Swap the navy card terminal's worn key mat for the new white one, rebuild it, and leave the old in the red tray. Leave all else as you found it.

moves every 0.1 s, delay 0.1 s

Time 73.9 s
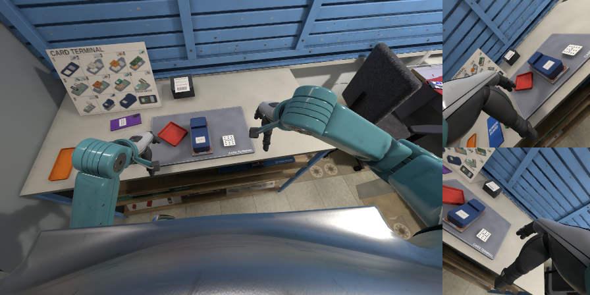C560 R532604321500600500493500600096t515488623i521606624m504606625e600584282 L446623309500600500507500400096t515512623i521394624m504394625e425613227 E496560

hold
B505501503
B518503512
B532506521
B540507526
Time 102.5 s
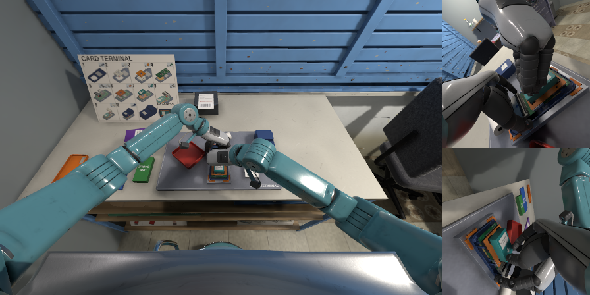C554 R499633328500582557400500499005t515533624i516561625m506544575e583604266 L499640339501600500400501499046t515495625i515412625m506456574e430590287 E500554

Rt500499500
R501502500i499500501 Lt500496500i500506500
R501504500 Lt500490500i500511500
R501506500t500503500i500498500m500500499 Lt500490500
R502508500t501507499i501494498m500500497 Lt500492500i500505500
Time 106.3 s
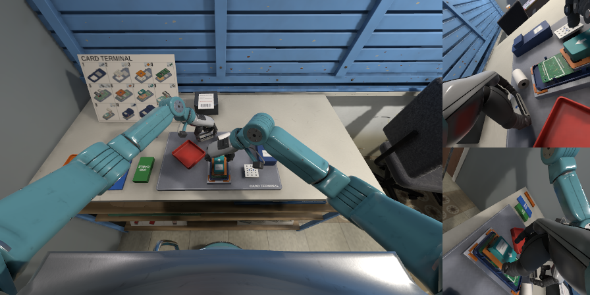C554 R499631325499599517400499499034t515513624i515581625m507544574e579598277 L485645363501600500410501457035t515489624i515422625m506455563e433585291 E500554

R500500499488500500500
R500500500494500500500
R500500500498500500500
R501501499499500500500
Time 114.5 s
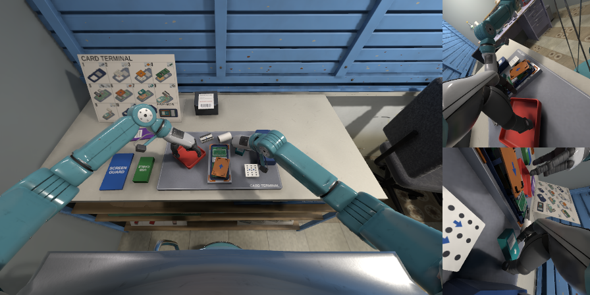C554 R525647354521583552406502535033t515514625i515579626m507544566e584602268 L469636333502600500400502499046t515495624i515412626m506456574e406589277 E500554

Rm499500506
hold
R500499499
R499490498m500500501
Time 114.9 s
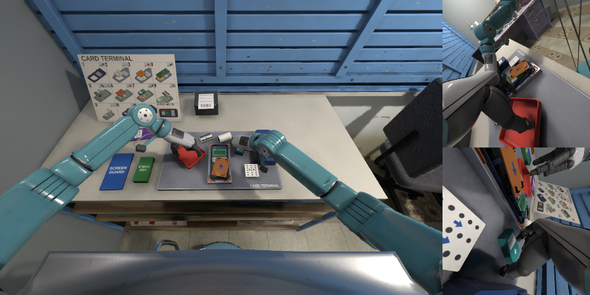C554 R525647354521583552406502535044t515506625i515587626m506543573e584602268 L469636333502600500400502499046t515495624i515412626m506456574e406589277 E500554

R496480495498499501500
R489475487492498503500
R482477477487497505500
R477482472484497506500
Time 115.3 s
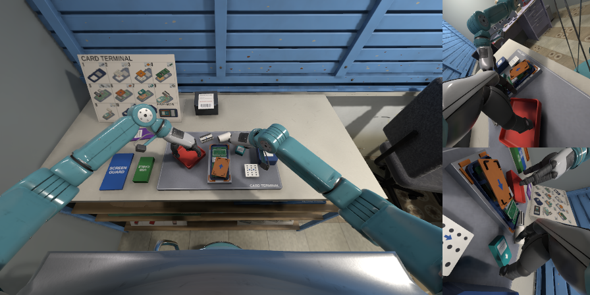C554 R521639349517587546405502533044t515506625i515587626m506543574e585601269 L469636333502600500400502499046t515495624i515412626m506456574e406589277 E500554

R475488470482497506500
R475490470482496506500
R476491470483496506500e487502503
R476493470483496506500
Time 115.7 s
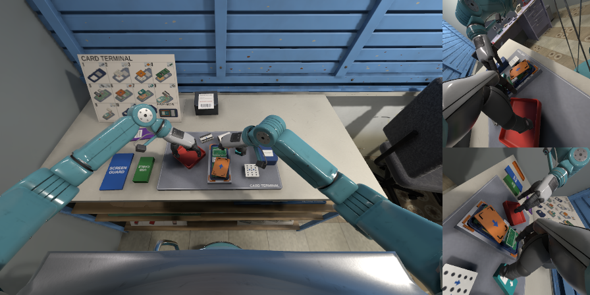C554 R511634336508597524404501527044t515506625i515587626m506543574e583600272 L469636333502600500400502499046t515495624i515412626m506456574e406589277 E500554

R476495471483497506500
R482500478487498505500
R489505486491498503500
R494506493
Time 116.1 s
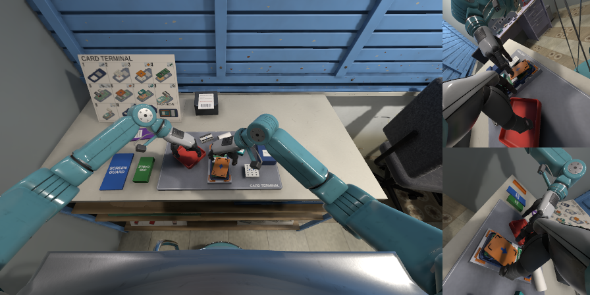C554 R502634324500600503403499523044t515506625i515587626m506543574e577601273 L469636333502600500400502499046t515495624i515412626m506456574e406589277 E500554

R497503497498499501500
hold
hold
hold
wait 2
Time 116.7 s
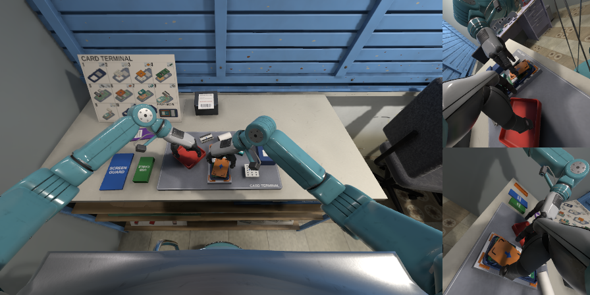C554 R501635323498600500403498522044t515506625i515587626m506543574e576602273 L469636333502600500400502499046t515495624i515412626m506456574e406589277 E500554

R501506500
R501512501
R500513500
R500509500
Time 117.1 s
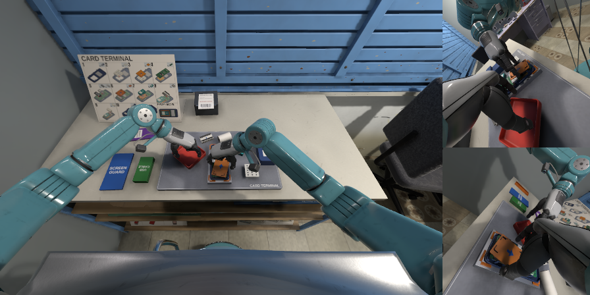C554 R501638323499600500403498522044t515506625i515587626m506543574e576602272 L469636333502600500400502499046t515495624i515412626m506456574e406589277 E500554

R500505500
hold
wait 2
Rt500503500i500495500
Rt500509500i500490500
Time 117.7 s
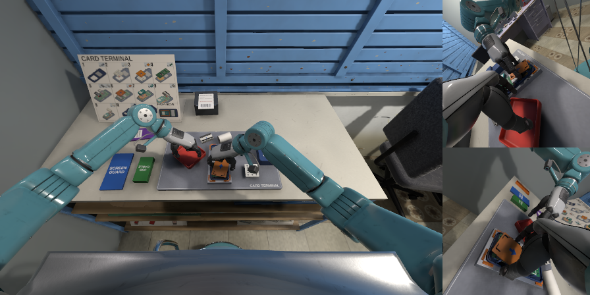C554 R501640323498600500403498522044t515506625i515587626m506543574e576603271 L469636333502600500400502499046t515495624i515412626m506456574e406589277 E500554

Rt500510500i500496500
Ri500495500
Rt500498500i501497500
Ri501495500m500500498
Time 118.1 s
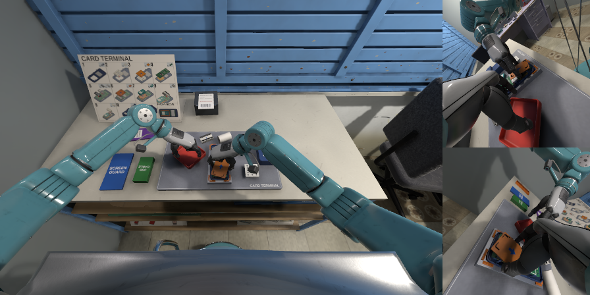C554 R501640323498600500403498522034t515513625i514581626m506543574e576603271 L469636333502600500400502499046t515495624i515412626m506456574e406589277 E500554

R500498500t501499499i501495499m500500497
R500495500t500502499
R501491501500501500500t500504500i500497500m500500497
R503490503
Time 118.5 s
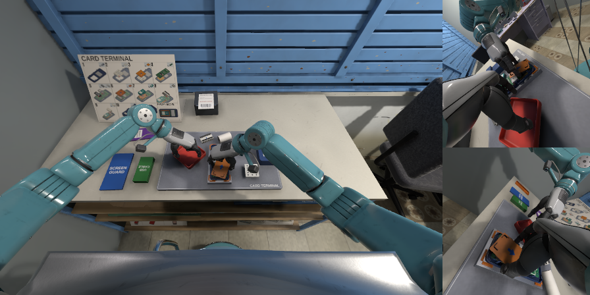C554 R501639323498600500403498522036t516510624i515578625m506543571e576603271 L469636333502600500400502499046t515495624i515412626m506456574e406589277 E500554

R507491509500502500500t500504500i500496500
R514494518500503500500
R521498526500505500500 L504496500
R525501530500506500500 L512490500
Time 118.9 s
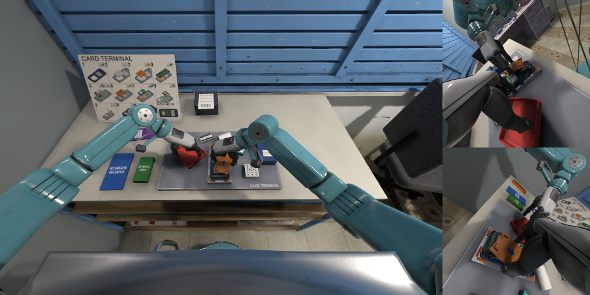C554 R504635327499600501403498525035t515511625i515578625m506543569e577601273 L469636333502600500400502499046t515495624i515412626m506456574e406589277 E500554

R527503532500507500500 L526489501
R528504533500507500500 L541493501
R527506533500507500500 L550497501
R524509530501506500500 L553500500
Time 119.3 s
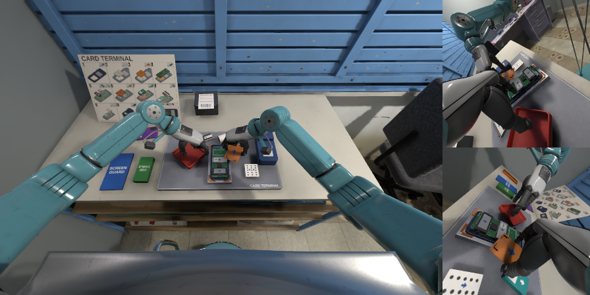C554 R515636340499600500406499534035t515510624i515578625m506543569e580597277 L479633334502600500400502499046t515495624i515412626m506456574e412589281 E500554

R518511523501505500500 L545504500
R510512513 L529509500501500500500
R504510505 L515510500
R502506502 L506506500
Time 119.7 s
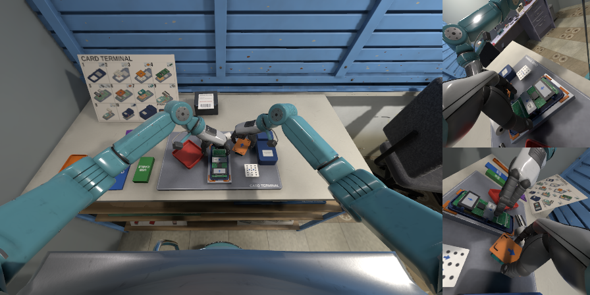C554 R523641350498600500409498541035t515510624i515578625m506543569e579595280 L497634334501600500400501499046t515495624i515412626m506456574e424590285 E500554

R501503501 L503502500
hold
hold
hold
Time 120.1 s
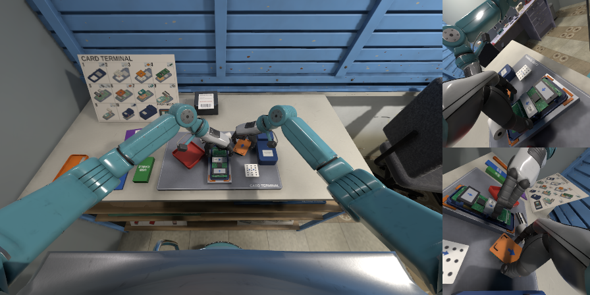C554 R524642351498600501409498541035t515510624i515578625m506543569e579595280 L499636334502600500400502499046t515495624i515412626m506456574e426591285 E500554

hold
hold
R500502502496497501500 L500505500
R499504504492493502500 L501510500
R498505503493494502500 L501511500
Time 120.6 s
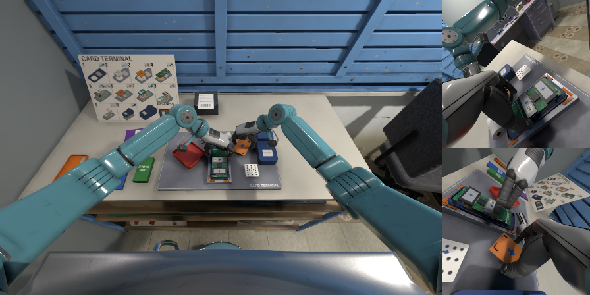C554 R524643351498600497408499538035t515510624i515578625m506543569e578594281 L499638334502600500400502499046t515495624i515412626m506456574e426591285 E500554

R499505501 L500509500
R500503500 L500505500
L500502500
hold
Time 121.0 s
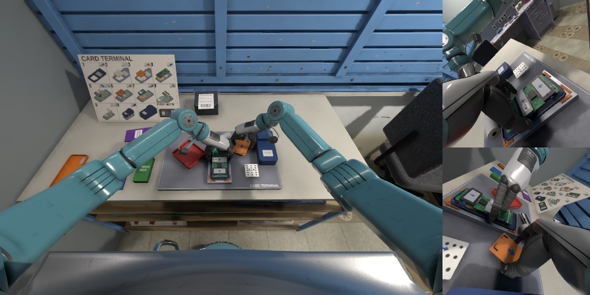C554 R523644352496600492406499534035t515510624i515578625m506543569e575592284 L499641334502600500400502499046t515495624i515412626m506456574e427592284 E500554

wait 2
Rt500502500i500498500
Rt499500500i500499500
Rt500499500i500501500
Rt500498500i500502500
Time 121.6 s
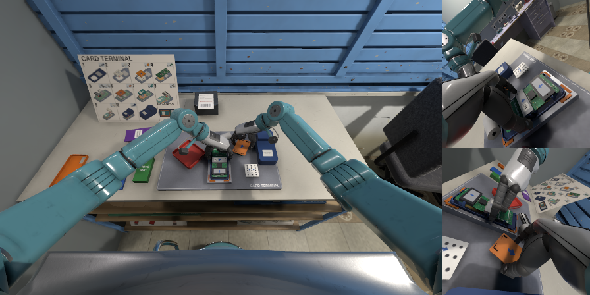C554 R523644352497600493406499535036t515510624i515579625m506543569e575592284 L499641334502600500400502499046t515495624i515412626m506456574e427592284 E500554

Rt500498500i500503500
Rt500497500i500503500
Rt500498500i500505500m500500502
Rt500501500m500500503
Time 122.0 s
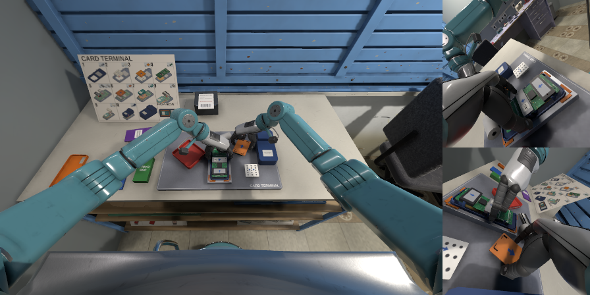C554 R523644352497600492406499535040t515507624i515582625m506543569e575592284 L499641334502600500400502499046t515495624i515412626m506456574e427592284 E500554

R501494499t500501500m500500504
R502484497501499499500
R508479488505496499500
R516480474510493499500
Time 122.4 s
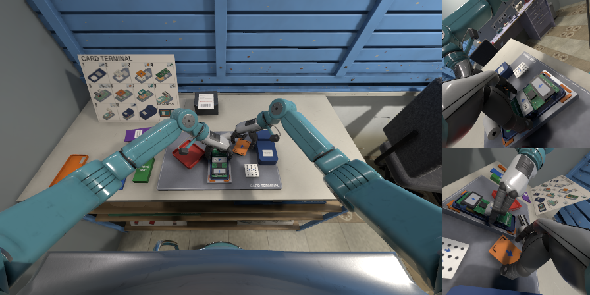C554 R524640351497600494406499533041t515508624i515585625m506543573e577592284 L499641334502600500400502499046t515495624i515412626m506456574e427592284 E500554

R521485464513491498500m500500501
R519490460515489498500
R510493460515489498500
R501494460515489498500
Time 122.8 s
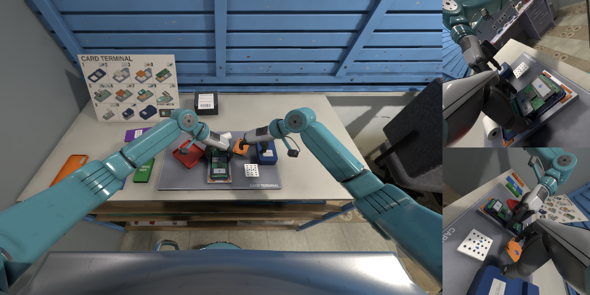C554 R531634336500599514402497520041t515508624i515585625m506543574e592597271 L499641334502600500400502499046t515495624i515412626m506456574e427592284 E500554

R491494461515489497500
R482495462515490497500
R472497469516491498500
R464500480516493499500
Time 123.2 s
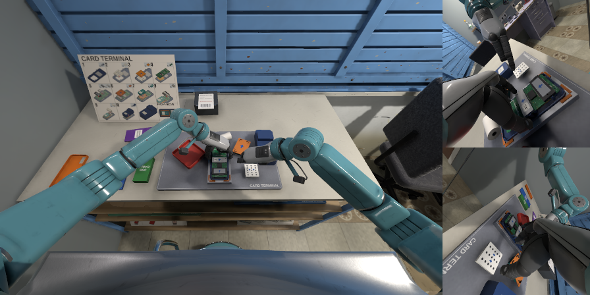C554 R526632321500593536400498504041t515508624i515585625m506543574e601599258 L499641334502600500400502499046t515495624i515412626m506456574e427592284 E500554

R459503491515495499500
R456505501514498500500
R461506506512500500500e466517497
R470505506509500500500e472513497
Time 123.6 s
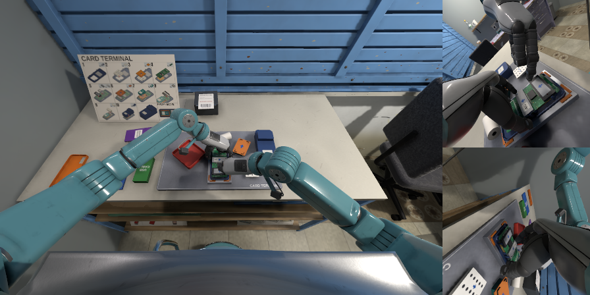C554 R509633319498583555400499498041t515508624i515585625m506543574e592606254 L499641334502600500400502499046t515495624i515412626m506456574e427592284 E500554

R481503504506500500500
R490502502
hold
hold
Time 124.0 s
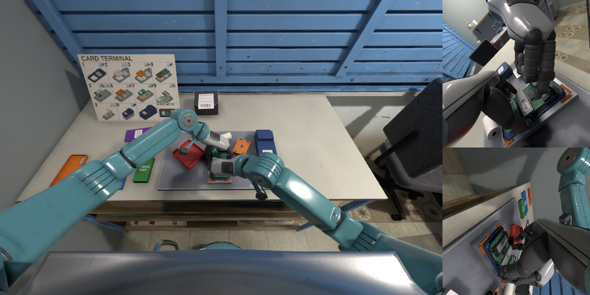C554 R502634321499579561400499499041t515508624i515585625m506543574e583609254 L499641334502600500400502499046t515495624i515412626m506456574e427592284 E500554

hold
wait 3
R499502502t500505500i500495500
R497504504t500511500i500489500
R496504504t500511500i500488500
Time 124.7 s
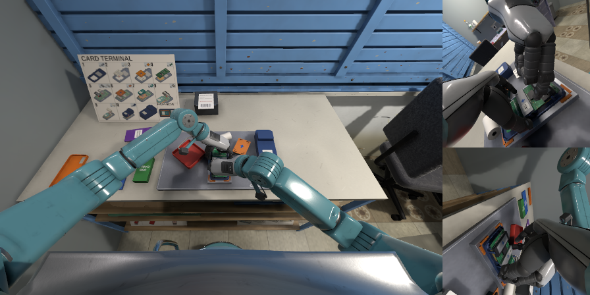C554 R502634322499579561400499499038t515510624i515583626m506543574e583609254 L499641334502600500400502499046t515495624i515412626m506456574e427592284 E500554

R497504504t500510500i500489500
R497505504t500508500i500494500
R497504504t500499500
R497504503t500501499i500495499m500500498
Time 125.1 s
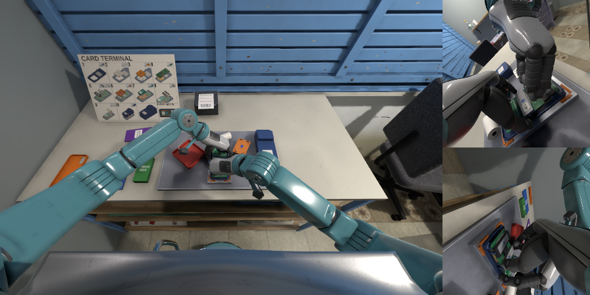C554 R500636323499579561400499499020t515522625i515571626m506543574e582609255 L499641334502600500400502499046t515495624i515412626m506456574e427592284 E500554

R498504502t500502500i500499500m500501500
R499505502i500496499m500500499
R500505501t500503500m500500498
R500505501t500501500i500499500m500500501
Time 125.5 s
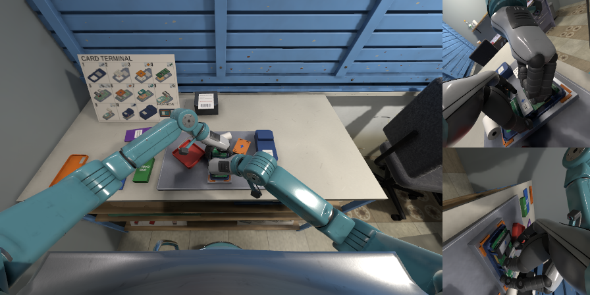C554 R500638324499579561400499499017t515523624i515568625m506543573e581610255 L499641334502600500400502499046t515495624i515412626m506456574e427592284 E500554

R500505500i500502501
hold
hold
hold
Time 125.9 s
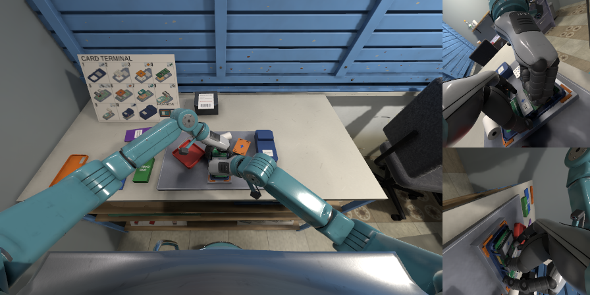C554 R499640324498579561400499499017t515524624i515569626m506543574e581610255 L499641334502600500400502499046t515495624i515412626m506456574e427592284 E500554

R501502500 Lt500495500i500504500
R501505500 Lt500490500i500510500
R501506499 Lt500489500i500511500
R502508499500499500500 Lt501495500i501505500
R502510499 Lt501486498i502513498m500500497
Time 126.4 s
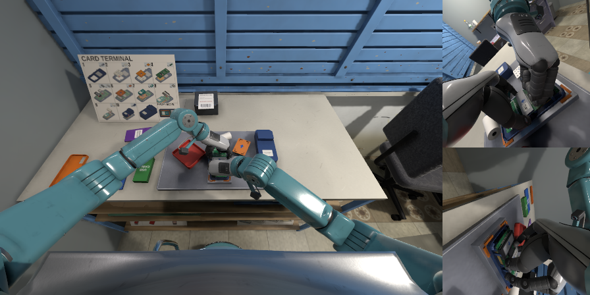C554 R499640324498578562400499498017t514524624i515569626m506543574e581610255 L499641334502600500400502499036t515488625i515419626m506456574e427592284 E500554

R502511499t502500500 Lt502476496i503523496
R502511500t503500500i501500499 Lt501475495i502524495m500500497
Rt504500501 Lt502472494i502527494m500500497
L501498500m500500497
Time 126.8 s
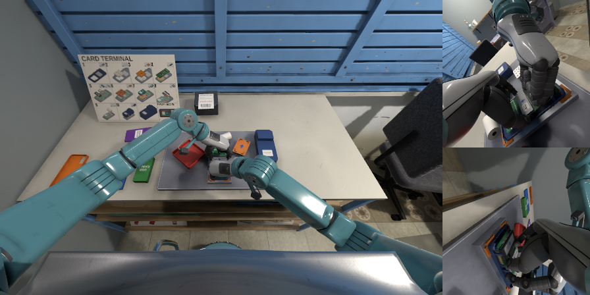C554 R500640325497578563400498498017t512524624i514570625m506543574e581610254 L499641334502600500400502499034t515486624i515420625m506456571e427592284 E500554

R502511499 L501496501m500500497
R502511499498500499500t504505499i502494499m500500499 L501495501m500500497
Rt504510498i502489499m500500497 L501496501t503473495i503525495m500500497
Rt504511497i502488498 L500496501t502475495m500500497
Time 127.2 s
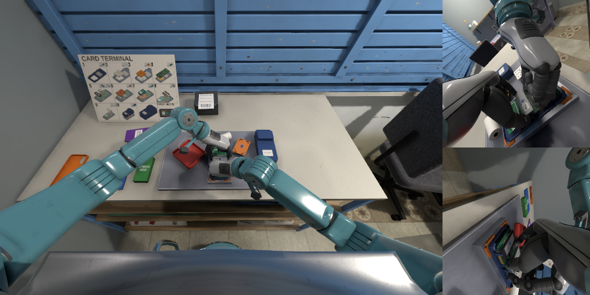C554 R500640324497578563400498498016t512525624i514570625m506544574e581610254 L500639334502600500400502499034t515486624i514420625m506456567e427592285 E500554

Rt504509498i502489498m500500497 L499496501i503524496m500500497
Rt503502500i502493499m500500497 Lt502476496i503523496
Rt502500501i501495500m500500497 L500499501t501477496i502522496m500499498
Rt502498501i501497500m500500497
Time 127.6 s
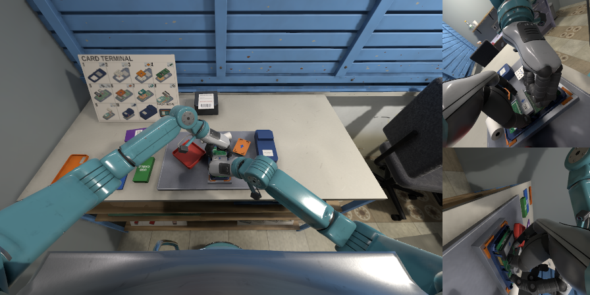C554 R499640324496578563400497498008t513532623i515567625m506544570e582610254 L500638334502600500400502499034t515486624i516420625m506456564e427592285 E500554

Rt502497501i501498500m500500497
Rt502496501i501499500m500500499
Rm500500501
Rt502497501m500500503
Rm500500503 Lt502476496i503524496
Rm500500503
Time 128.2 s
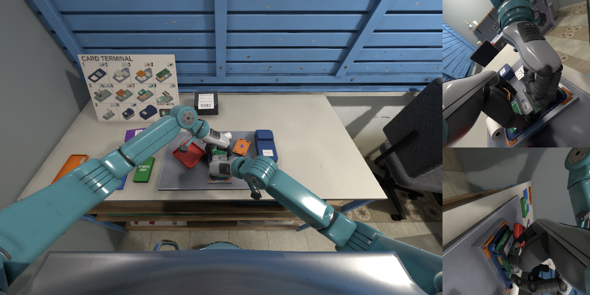C554 R499640324496578563400497498009t513531623i515567625m506543568e582610254 L500638334502600500400502499034t515486624i515420625m506455563e427591285 E500554

Rt502497501 L500501501499500500500
R503510500m500500502 L500501501498500500500
R502509500 L499502501497500500500t502475495i502525495
R502508500 L499504500497500500500
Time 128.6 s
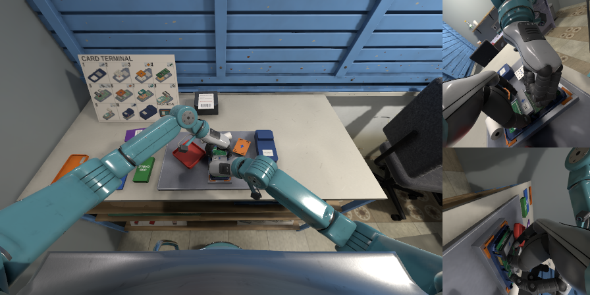C554 R499640324496578563400497498009t513531623i515567625m507543571e582610254 L500638334502600499400502499034t515487624i516420625m506455563e427591285 E500554

R502507500m500500501 L500505500
R502506500t502494501i500501500 L500506501
R501505500 L500505501
R501504500 L500503500
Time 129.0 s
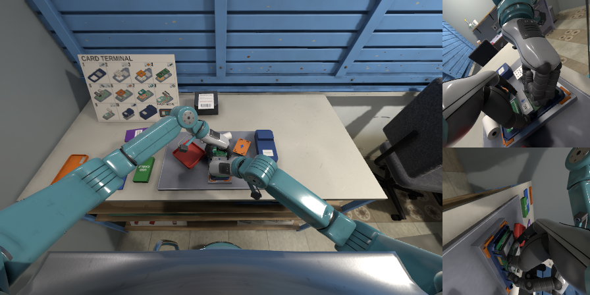C554 R500640324497578562400498498010t513530623i515567625m507543572e581610254 L499640334502600496400502499034t515486624i515420625m506455563e428591285 E500554

R501503500 L500502500
R500502500
R500501500
R500500500
